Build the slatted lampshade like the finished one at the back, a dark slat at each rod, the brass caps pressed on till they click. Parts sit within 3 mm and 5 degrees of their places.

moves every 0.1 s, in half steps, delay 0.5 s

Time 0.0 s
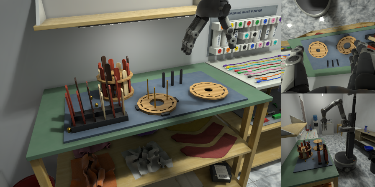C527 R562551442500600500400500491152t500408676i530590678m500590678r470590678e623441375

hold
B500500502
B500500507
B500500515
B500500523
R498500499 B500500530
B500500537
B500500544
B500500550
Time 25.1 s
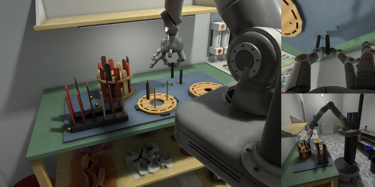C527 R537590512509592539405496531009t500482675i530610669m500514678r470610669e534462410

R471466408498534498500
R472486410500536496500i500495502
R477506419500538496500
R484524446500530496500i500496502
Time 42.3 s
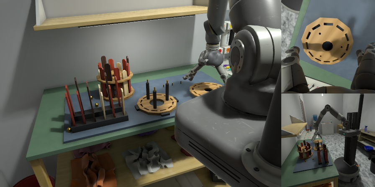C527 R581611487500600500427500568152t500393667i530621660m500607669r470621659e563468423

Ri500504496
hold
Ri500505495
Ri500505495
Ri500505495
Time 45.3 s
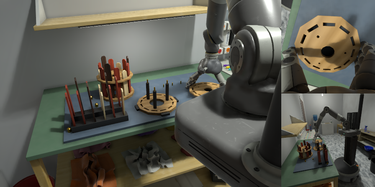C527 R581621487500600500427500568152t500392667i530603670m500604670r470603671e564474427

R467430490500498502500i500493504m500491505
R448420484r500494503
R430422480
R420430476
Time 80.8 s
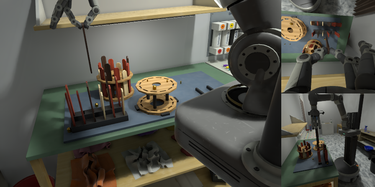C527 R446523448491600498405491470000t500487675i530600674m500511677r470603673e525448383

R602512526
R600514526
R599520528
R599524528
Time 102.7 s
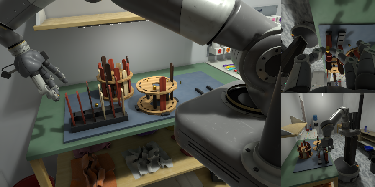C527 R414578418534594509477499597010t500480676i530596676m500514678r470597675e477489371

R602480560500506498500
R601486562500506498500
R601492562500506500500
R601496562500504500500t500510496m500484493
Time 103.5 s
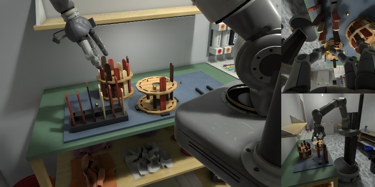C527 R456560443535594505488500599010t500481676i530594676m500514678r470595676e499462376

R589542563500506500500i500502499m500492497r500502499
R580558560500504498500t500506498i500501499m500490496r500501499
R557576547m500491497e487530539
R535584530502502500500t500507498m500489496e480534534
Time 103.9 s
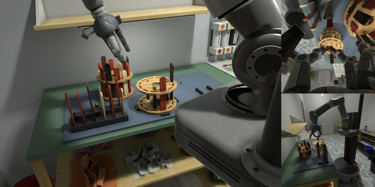C527 R478561457535594503491500600011t500481676i530594676m500515678r470595676e508458381

R516572514t500508497i500499500m500487495
R505552505t500509497m500485494
R500530500t500511496m500484493r500499500
R498516498t500509496m500486494
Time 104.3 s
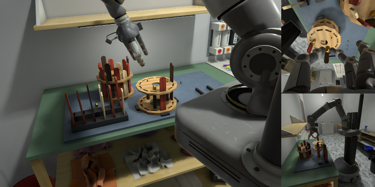C527 R497572471536593501495501600011t500480676i530596676m500515678r470595676e511460390

R498508498t500506498i500499501m500491497r500499501
R498504500t500505498i500501500m500492497r500501500
Ri500502500r500502499
R500502500i500502499r500502499
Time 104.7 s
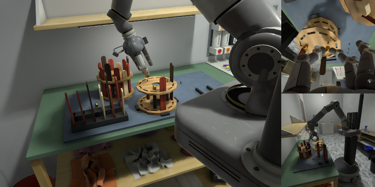C527 R501587474536593501496500600010t500481676i530595676m500514678r470595676e507467396

Rr500502499
hold
hold
hold
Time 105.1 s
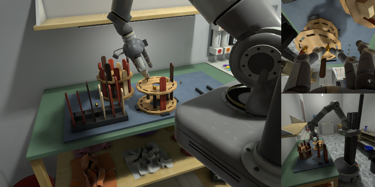C527 R500588474536593502496500600011t500481676i530595676m500515678r470595676e506468397

R500500500
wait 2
R500502500
R502504502
R502506502
R502508502
R500510500
R500512500
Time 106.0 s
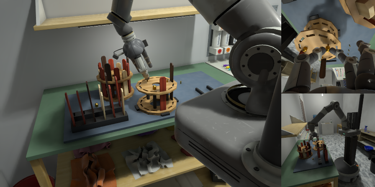C527 R500589474536593502495500600011t500480676i530597675m500515678r470597675e506468397

R500512500
R500510500
hold
Rt500506498m500490496
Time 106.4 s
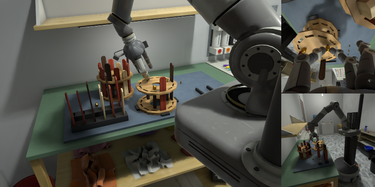C527 R500590474536593502495500600011t500480676i530597675m500515678r470597675e506468398

Rt500507497m500489495r500499500
Rt500509497i500499501m500487495r500499501
Rt500506498i500499500m500491497
R500500500t500501500i500499500m500498500r500501500
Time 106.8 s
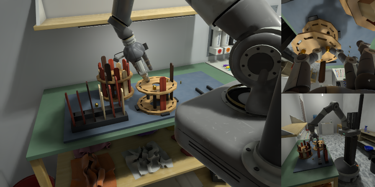C527 R500592474536593502496500600011t500480676i530597675m500515678r470597675e505470398

R500498500t500499500i500501500m500501500
R500498500t500497500m500502500
R502496500500500502500t500496500m500503500
R502488498499500508500t500495500i500503498m500507500r500503498
R504482498498500518500i500514492r500515491
R508484499498500532500t500499500i500517490r500518489
R508488499499500542500i500518488m500501500r500520487
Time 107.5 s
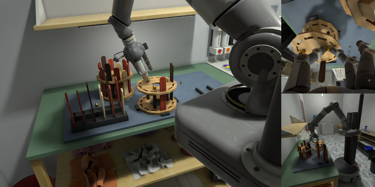C527 R500592474536593502495500600013t500479676i530597675m500516679r470597676e505469398

R508490499497502540500i500514489r500514490
R506492501498502530500i500510492r500510493
R502498502500500516500i500507495
R500500500499500506500r500502498
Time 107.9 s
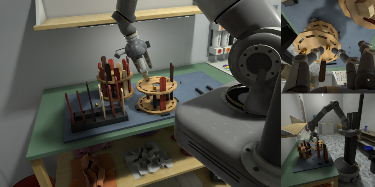C527 R500590474526597501495500600024t500475676i530605671m500522679r470605671e509466398

Ri500501499r500501499
hold
Rt500505500m500494500
hold
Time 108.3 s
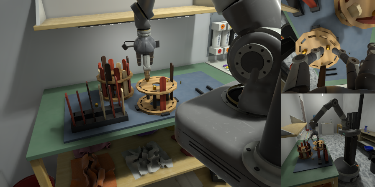C527 R502588474501600500496500600024t500475676i530622659m500523679r470623658e524458400

Rt500505500m500494499
Rt500505500m500493499
Rt500505500
Rt500505500m500495500
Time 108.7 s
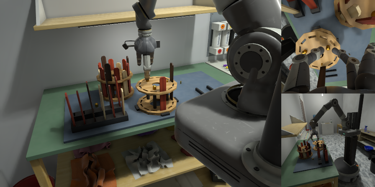C527 R501588474500600500496500600024t500475676i530622660m500522679r470623659e525457400

Rt500505500m500495500
Rt500505500m500495500
Rt500505500m500495500
Rt500505500m500497500
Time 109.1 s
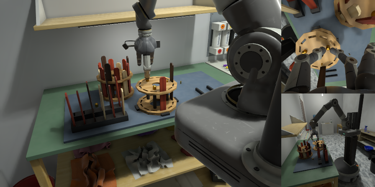C527 R501588474500600500496500600010t500481676i530621660m500514678r470623659e526457400

Rt500505498m500493497r500501499
R500504500t500505498i500496503m500492497r500494505
R500510500t500504498m500494497
R500512500i500497502m500494498
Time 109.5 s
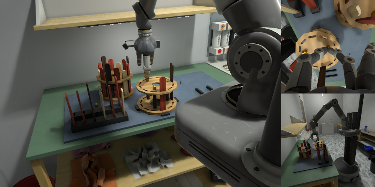C527 R501588474500600500496500600000t500487676i530621660m500509678r470623659e526457400

R500514498t500505498i500502498m500491497
R500516498t500505498i500505496m500490496r500503497
R500520498t500506498m500489495
R500522496m500487495
R500526496t500507497m500486494
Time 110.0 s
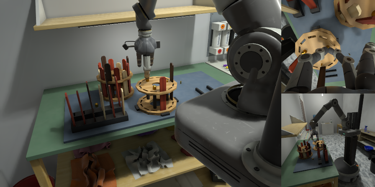C527 R501589474500600500496500600000t500489676i530615665m500508678r470617664e525458401

R500532498
R500536498t500508497i500503498m500484493r500505496
R500540496t500509497m500483493
R498502504500500500500
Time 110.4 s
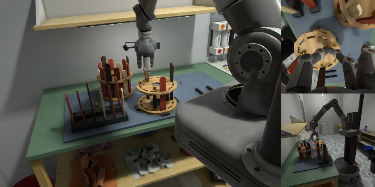C527 R501590474500600500496500600000t500490675i530614666m500508678r470614666e525458401

Rt500504499m500490496r500504497
Rt500503499i500501499m500491496r500505496
Rt500505499i500501499m500490496
R500508502m500490496
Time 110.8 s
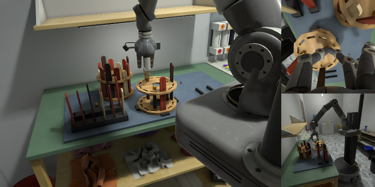C527 R501590474499600501496499600000t500490674i530615665m500508678r470613667e525458402

Rt500504499i500499500m500491496r500504497
R500506502m500491496r500505496
R500494502t500498500i500501499m500498498r500505496
R500476502t500488501i500506496m500510499r500505496
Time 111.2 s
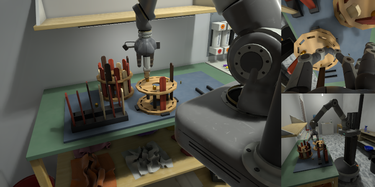C527 R501589474499600501496499600000t500490675i530617663m500508678r470615665e525458401

R498446500502498498500t500482501i500508494m500518500r500505495
R495420495504496496500t500483500m500518500
R473414489509490493500r500504496
R449422486512480487500t500494500m500505500r500503497
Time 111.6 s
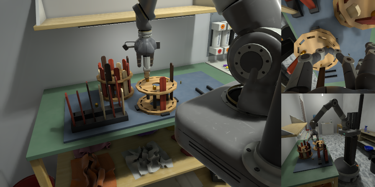C527 R501589474499600501496499600000t500490675i530616663m500508679r470619662e525458401

R423444483514470488500r500503497
R406466481513462489500
R397482482511460491500r500503497
R393492483507460495500r500503497
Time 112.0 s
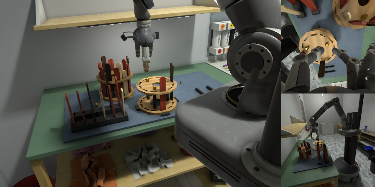C527 R500576474501600504494496600027t500474676i530624657m500525678r470620661e527453395

R393502483504460498500r500503497
R397510486502458500500r500503497
R399518488500458500500
R400530490498458502500r500505496
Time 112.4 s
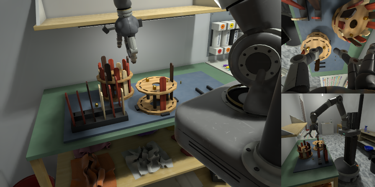C527 R482564470507599515469488594033t500470676i530625657m500527678r470618662e524450386

R408548495494460501500r500506495
R420562499490462501500
R437580503486466500500r500505496
R459594505486472500500r500505496
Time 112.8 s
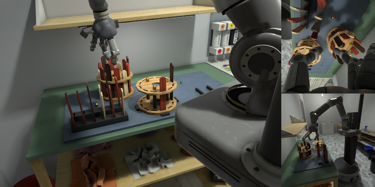C527 R459565467503598519441487579033t500470676i530625657m500527678r470616665e516454386

R481604508486480500500r500505496
R499604510488488501500r500503497
R507602509490494501500
R511594507494498499500
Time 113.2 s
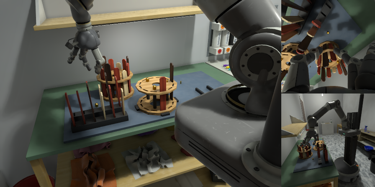C527 R439577465499599513419491558033t500470676i530625657m500527678r470619662e507465394

R508572503496500500500
R504550502
R504528502
R502516500
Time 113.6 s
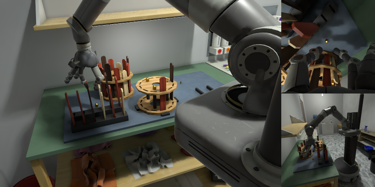C527 R435599467499600502412498547033t500470676i530625657m500527678r470623658e500481405

R500506500
R500504500
hold
R502502500
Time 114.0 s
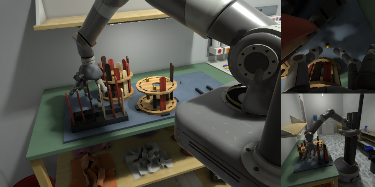C527 R436614468500600499412500547033t500470676i530625657m500527678r470624657e498491411

hold
hold
hold
R500506498500498500500t500505500m500495500
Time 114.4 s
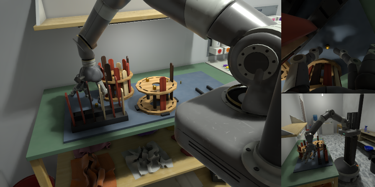C527 R436616468500600500412500547033t500470676i530625657m500527678r470624657e497493411

R500514498
R500518498t500505500m500495500
R500518498t500505500m500495500
R500514498t500505500m500495500
R500508500t500505500m500495500
Rt500505500m500495500
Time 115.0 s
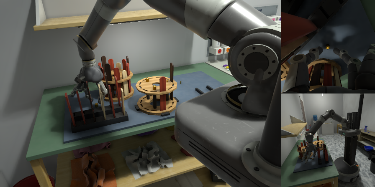C527 R436616468499600500411500546032t500471676i530625657m500527678r470624657e497493411

Rt500505500m500495500
Rt500501500m500495500
Rt500504498i500499501m500494497r500499501
Rt500508496i500496504m500487494r500493506
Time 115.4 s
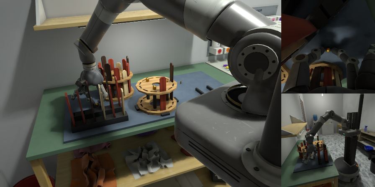C527 R436620467500600500411500546020t500477676i530625657m500520678r470624657e497495412

Rt500512495i500492507m500483492
Ri500491507r500492506
R500498500i500492506r500492506
R500486500i500492506r500492506
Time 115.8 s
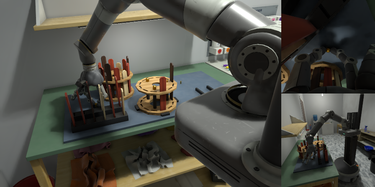C527 R436620467499600500411500546013t500481676i530625657m500517679r470624657e497495412

R500468500i500492505r500492505
R500438500502500500500i500492505r500492505
R498412498502502500500i500493504m500483493r500492505
R497396494502506500500i500493504r500492505
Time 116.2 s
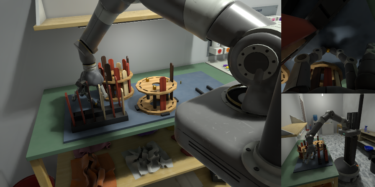C527 R436620467500600500411500546010t500482675i530618663m500515678r470618663e497495412

R499392490504508500500i500493504r500492504
R503392488506510501500
R514394488508514499500
R534400488510518499500i500497501r500496502
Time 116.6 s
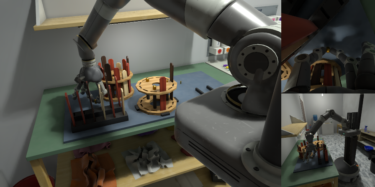C527 R436613467499600500411499546010t500482675i530607670m500515678r470608670e498490410

R554410488510522499500
R578428491508524499500
R593448495508524499500i500497501
R603468500506524499500
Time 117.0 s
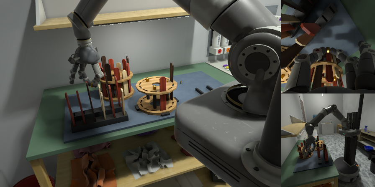C527 R436589465498600504414496551010t500482675i530600674m500515678r470598675e503476403

R606482503502524498500
R608494505500522498500
R610502507498520498500
R610508509496520500500
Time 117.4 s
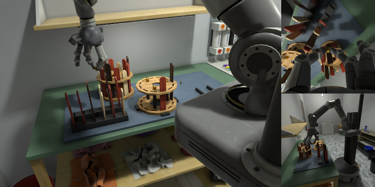C527 R448570463499599512423492564010t500482675i530597675m500515678r470595676e512460391

R607512511496520500500
R605520510494520501500
R606526508494520501500
R604532510492520501500
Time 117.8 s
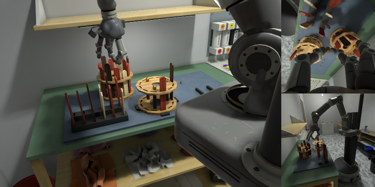C527 R471565464502599516436489576010t500482675i530595676m500515678r470594677e524449385

R600540510490520503500
R591552511489520505500
R577558511489520505500
R550554506492514503500
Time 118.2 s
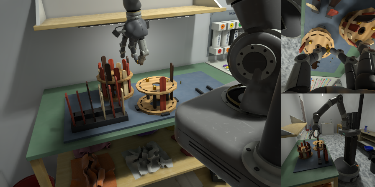C527 R496568466503599512449491585010t500482675i530595676m500515678r470594677e533446384

R522546503496506502500
R506530499
R500516500500502500500
R498506500
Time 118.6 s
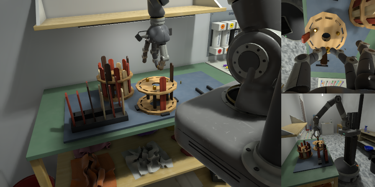C527 R518577468502600505463496593010t500482675i530595676m500515678r470594677e538447390

R500504500
hold
R500502500
hold
